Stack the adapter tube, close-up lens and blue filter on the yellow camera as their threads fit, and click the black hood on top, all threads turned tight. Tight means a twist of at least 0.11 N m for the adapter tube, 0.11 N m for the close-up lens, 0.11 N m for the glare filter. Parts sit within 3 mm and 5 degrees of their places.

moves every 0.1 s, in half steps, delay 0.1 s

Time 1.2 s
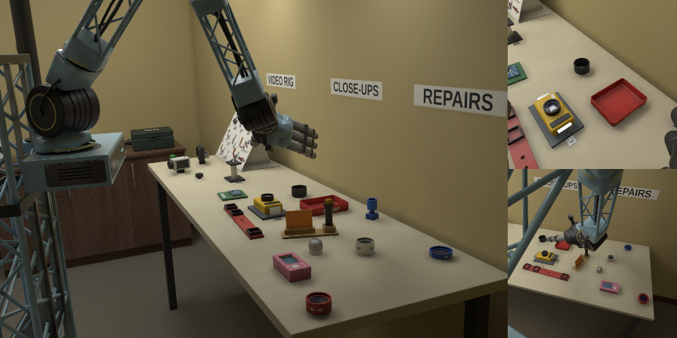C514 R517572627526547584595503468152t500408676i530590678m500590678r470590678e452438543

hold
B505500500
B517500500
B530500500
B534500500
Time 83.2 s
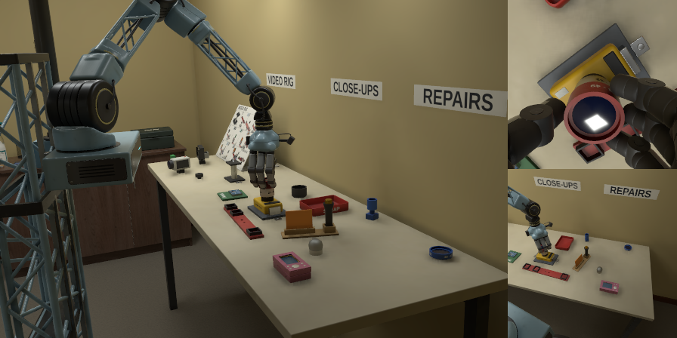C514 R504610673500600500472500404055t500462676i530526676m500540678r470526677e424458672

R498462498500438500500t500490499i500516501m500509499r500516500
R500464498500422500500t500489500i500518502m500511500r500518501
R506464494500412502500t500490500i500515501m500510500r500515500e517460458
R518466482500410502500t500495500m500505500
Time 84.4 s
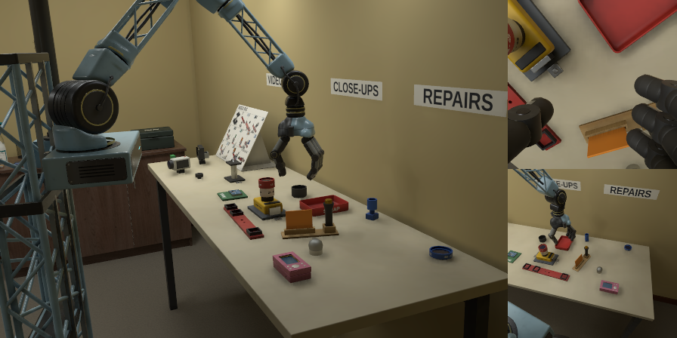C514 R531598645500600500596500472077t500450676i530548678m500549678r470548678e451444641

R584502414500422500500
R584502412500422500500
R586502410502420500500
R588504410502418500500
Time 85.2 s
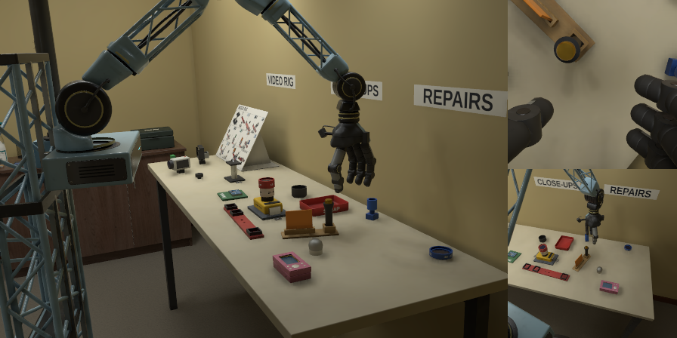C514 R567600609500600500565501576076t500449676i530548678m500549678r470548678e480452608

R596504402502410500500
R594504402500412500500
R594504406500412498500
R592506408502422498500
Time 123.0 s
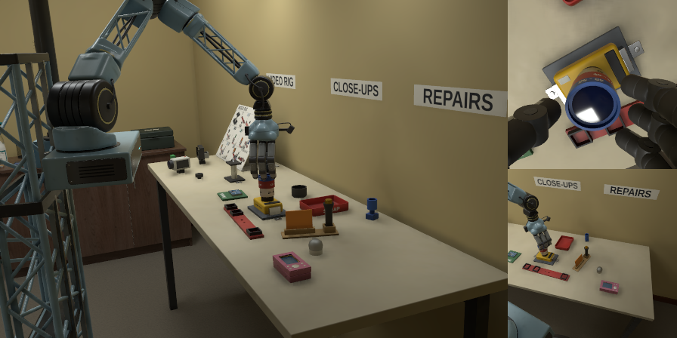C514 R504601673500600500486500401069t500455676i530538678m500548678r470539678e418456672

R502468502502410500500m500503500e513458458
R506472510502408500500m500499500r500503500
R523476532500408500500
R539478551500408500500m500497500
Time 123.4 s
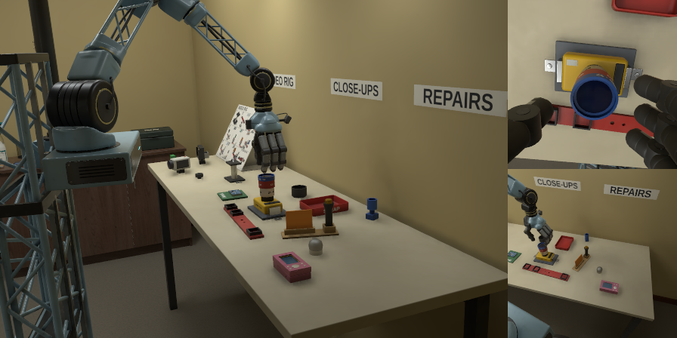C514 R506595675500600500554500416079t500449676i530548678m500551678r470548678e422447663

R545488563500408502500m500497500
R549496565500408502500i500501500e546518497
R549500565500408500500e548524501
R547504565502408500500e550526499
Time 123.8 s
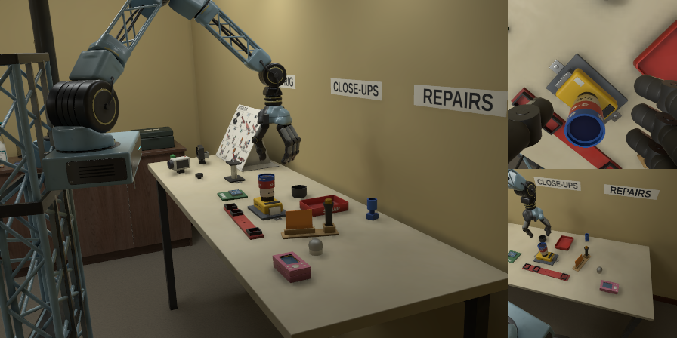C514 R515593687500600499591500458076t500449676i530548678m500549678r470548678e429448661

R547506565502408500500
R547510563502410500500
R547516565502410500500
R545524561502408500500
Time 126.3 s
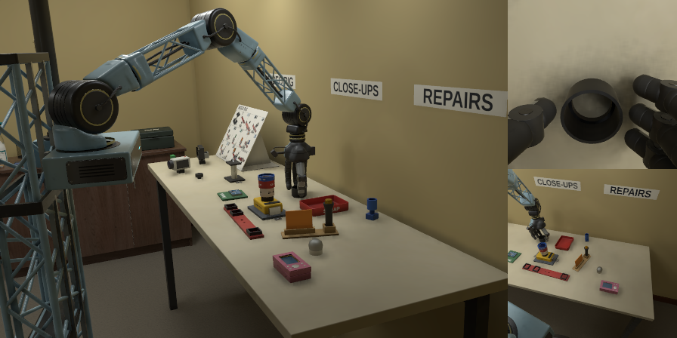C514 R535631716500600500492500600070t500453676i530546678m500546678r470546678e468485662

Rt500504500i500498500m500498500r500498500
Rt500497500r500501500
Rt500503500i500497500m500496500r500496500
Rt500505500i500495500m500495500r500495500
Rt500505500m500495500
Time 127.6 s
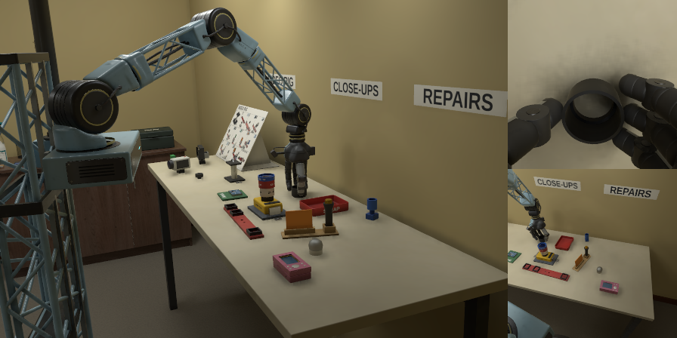C514 R535631716500600500492500600057t500459676i530532678m500539677r470532678e468485662

Ri500495500r500495500
Ri500496500r500495500
Ri500496500r500495500
Ri500496500r500495500
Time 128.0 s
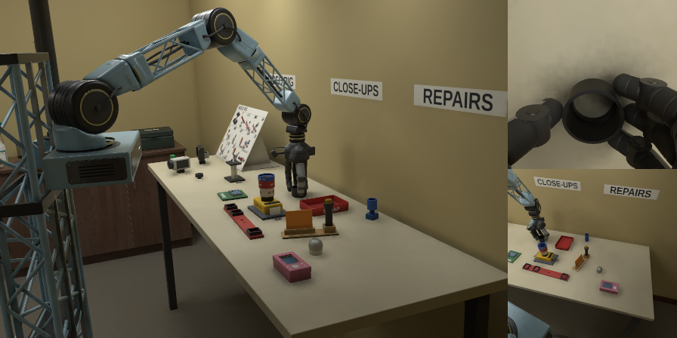C514 R535631716500600500492500600058t500459676i530527678m500541678r470526678e468485662

Ri500496500r500495500
Ri500496500r500498500
Ri500496500r500501500
Rt500501500i500501500m500499500r500499500
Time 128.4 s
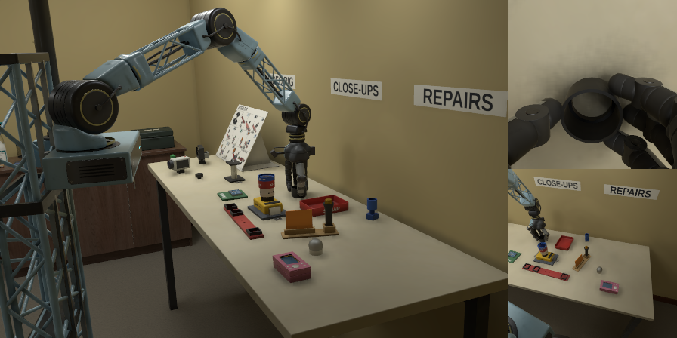C514 R535631716500600500492500600058t500459676i530523678m500541678r470522678e468485662

Rt500513497i500495498m500493498r500492497
Rt500526493i500489496m500486497r500486495
Rt500534489i500483494m500482496r500482494
Ri500482493r500484494
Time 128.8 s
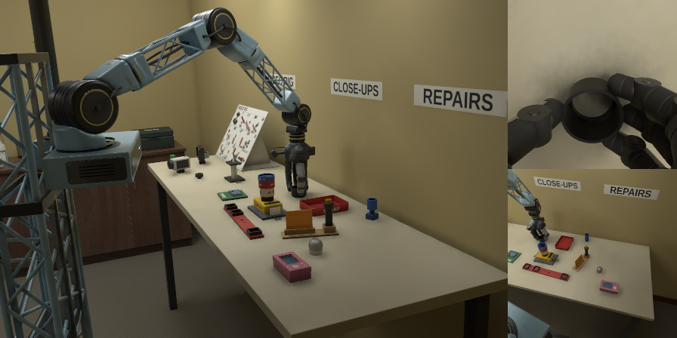C514 R535631716500600500492500600052t500462675i530522678m500538677r470520677e468485662

Rt500532489i500481493m500482496r500483494
R500492500
R500480500
R500458500
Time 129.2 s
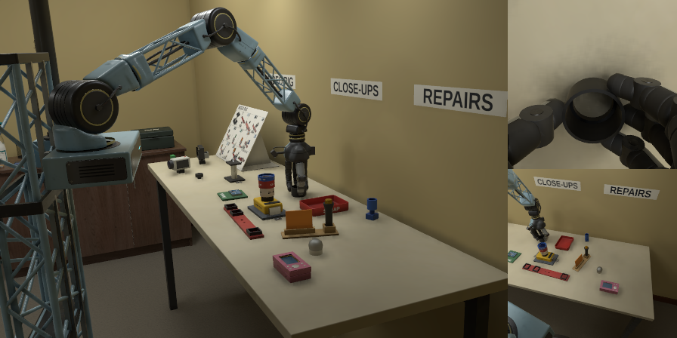C514 R535630716500600500492500600051t500463675i530522677m500538677r470519677e467484662

R500432500
R498406496500492500500
R490388488500478500500e475422468
R477386470500458502500e473408454
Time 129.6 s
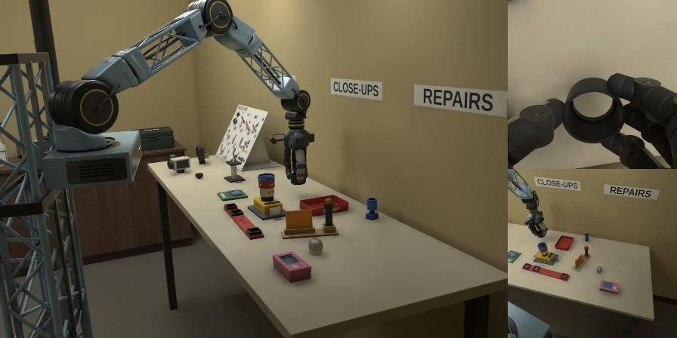C514 R535616716500600500488500599051t500463675i530522677m500538677r470519677e465477659

R463392453500440502500
R449414435500428500500
R433438421498422500500
R424462411498420502500
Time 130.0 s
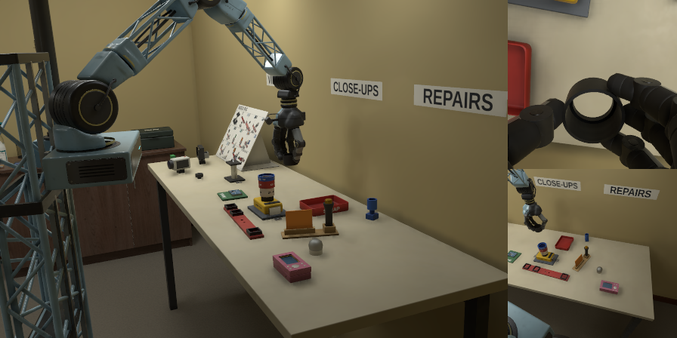C514 R527597706501600501449500586051t500463675i530522677m500538677r470519677e460457647

R420482406498422502500
R424496407500422502500
R428502417500422502500
R445502435498430502500
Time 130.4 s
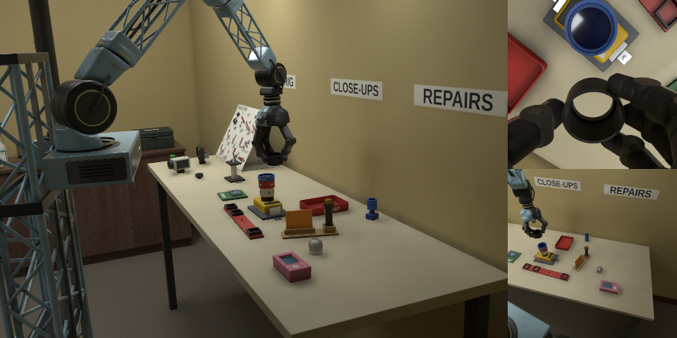C514 R511593688501600501411500546051t500463675i530522677m500538677r470519677e456441631

R463502455498446502500e495482466
R480502476498466502500
R492500492500484502500
hold
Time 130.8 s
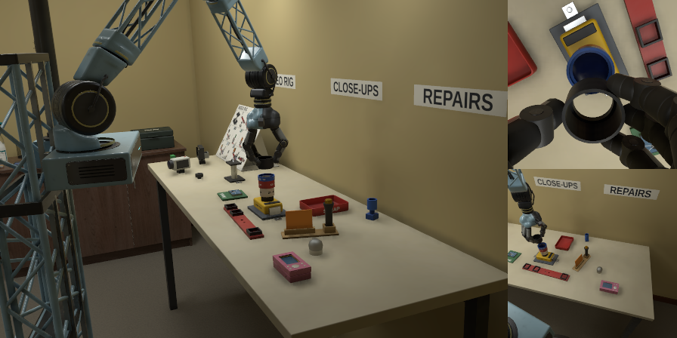C514 R504593680500600500401500513051t500463675i530522677m500538677r470519677e455436623

hold
hold
R500504482
R501508466
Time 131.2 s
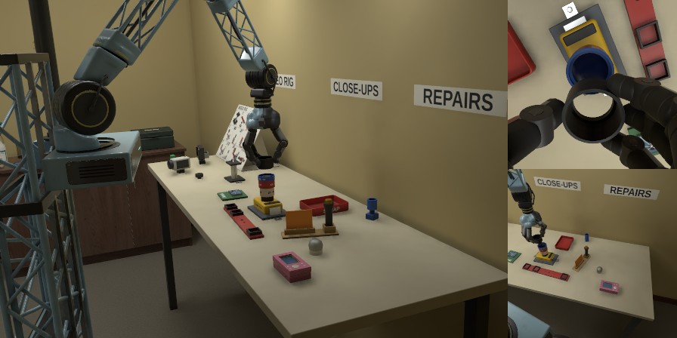C514 R504594679500600500401500513051t500463675i530522677m500538677r470519677e455436622

R501514462
R502518474
R500520486
R502514494
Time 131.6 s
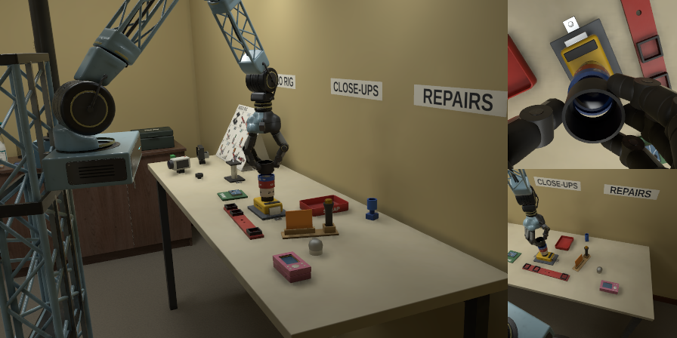C514 R504597673500600500401500514051t500463675i530522677m500538677r470519677e457436620

R500510498
R500508500
R500508500
R500508500
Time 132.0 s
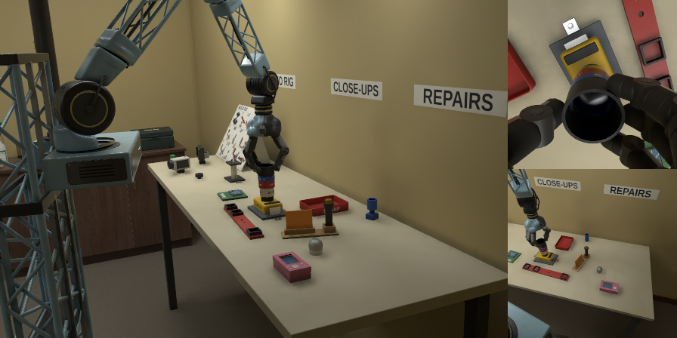C514 R505599673500600500401500514051t500463675i530522677m500538677r470519677e458438621

R500510500
R500510500
R500514500
R498516500
hold
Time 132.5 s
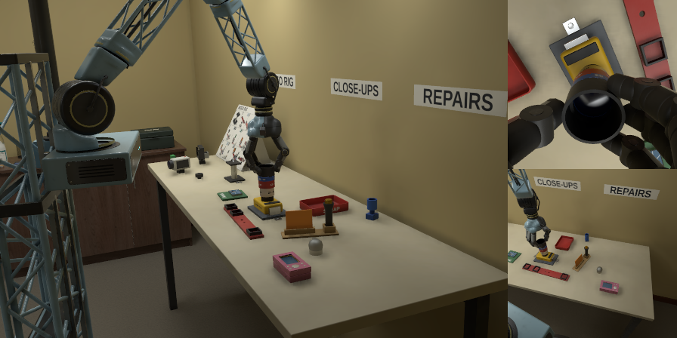C514 R505600673500600500401500514051t500463675i530522677m500537677r470519677e459438621

hold
R500518498i500483494r500483494
R500520498
R500524498
R498526500
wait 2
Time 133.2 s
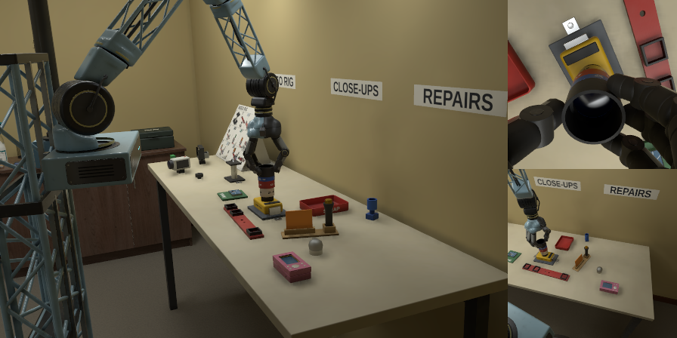C514 R505600673500600500401500513051t500463675i530522677m500537677r470519677e459438622

R500518498
R500510498
R500506498
R500502500
R500500500
R500498500
hold
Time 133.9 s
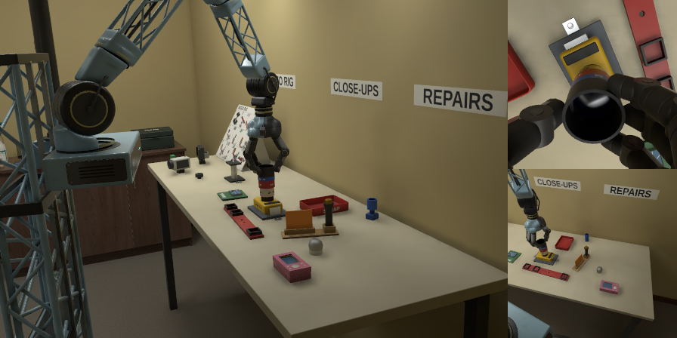C514 R505600673500600500401499513051t500463675i530522677m500538677r470519678e459438621

hold
Rt500516496i500491498m500491499r500491498
R500498500500498498500t500499500i500499500m500499500r500499500
Ri500501500m500501500r500501500
R500500498500500500500
R500500498t500500499i500501500m500501500r500501500
R500500498500500500500m500501500r500501500
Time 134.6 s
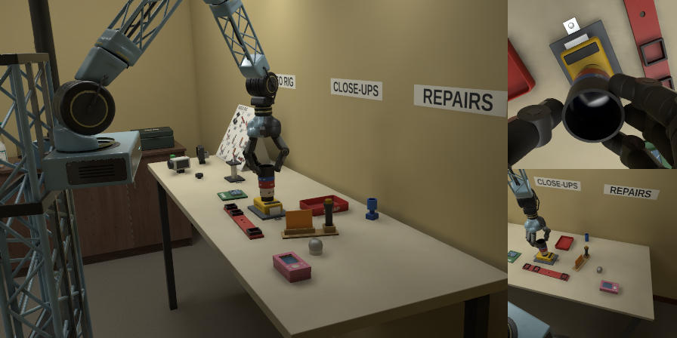C514 R505600673500600500401500513055t500461675i530524678m500539678r470521678e458438621

Rt500496500i500505500m500505500r500506500
R500498500t500490501i500514500m500510500r500515500
R500488500500502500500t500486501i500524499m500511500r500524499
R500476500t500486501i500522500m500512500r500527499
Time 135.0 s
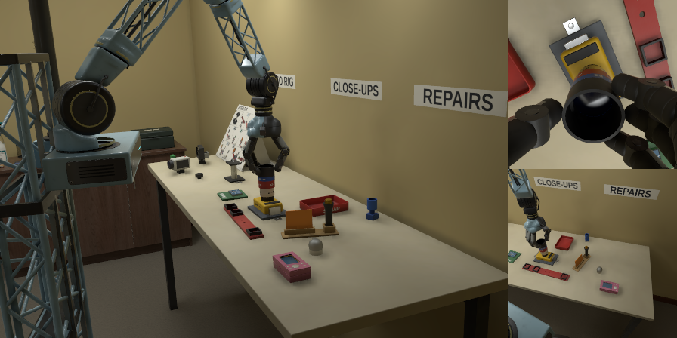C514 R505599673500600500401500513062t500458675i530528678m500544678r470526678e458438621

R498454500t500490500i500515500m500509500r500518500
R500434500t500495500m500505500r500509500
R500422500t500499500m500501500
R500422498t500501500m500499500e460464475
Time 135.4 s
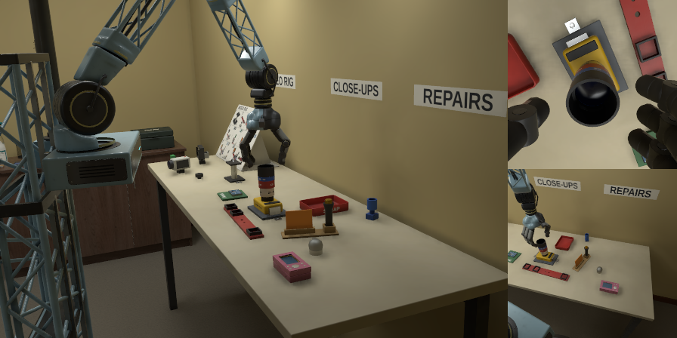C514 R504591673500600500401500514087t500445676i530550678m500555678r470550678e454434618

R500430500t500502500m500498500
R500440500m500497500
R502456500m500497500
R502472498m500497500
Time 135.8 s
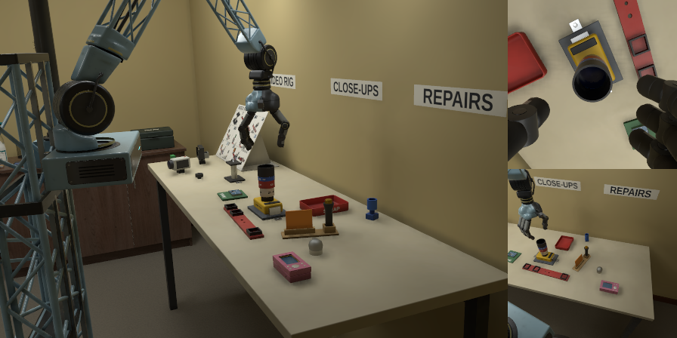C514 R504576673500600500401500514084t500446676i530550678m500553678r470551678e446426612

R500488500
Rm500498500
hold
hold
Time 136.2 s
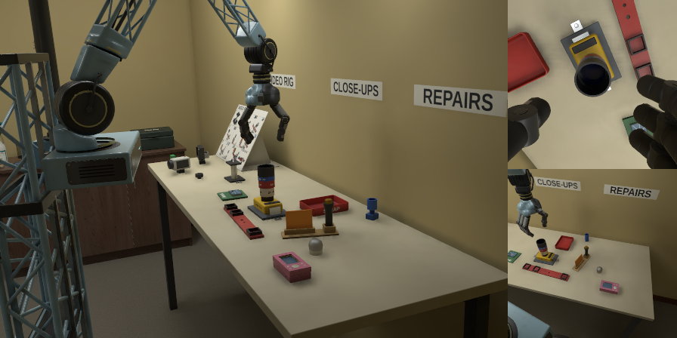C514 R505573673500600500401500514081t500446676i530550678m500551678r470551678e446426611

hold
hold
hold
hold
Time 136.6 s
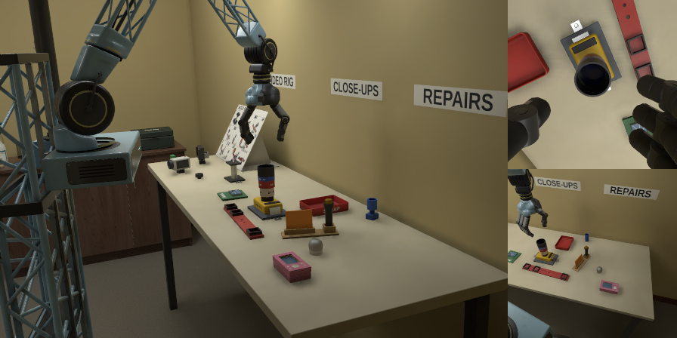C514 R505573673500600500401500514081t500447676i530550678m500551678r470551678e446426611

hold
hold
hold
hold
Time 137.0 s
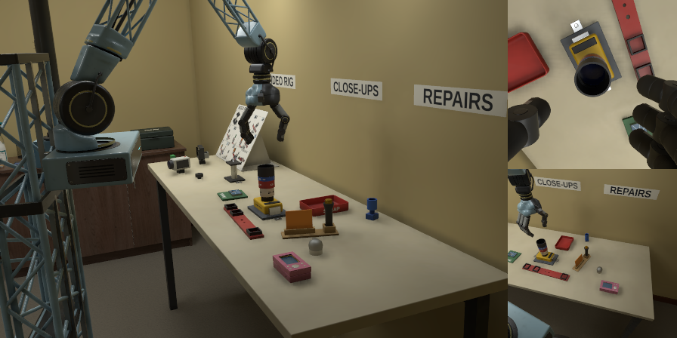C514 R505573673500600500401500514081t500447676i530550678m500551678r470551678e446426611

done
